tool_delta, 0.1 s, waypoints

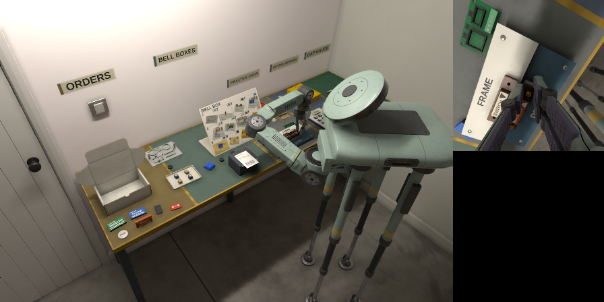R 399 1158 1525, 0 100 0, 86 0 -51, 15. Base. Camera 1221, -1 65 76, 100 2 0

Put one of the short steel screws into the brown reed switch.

R500500498500500500500 B500500500
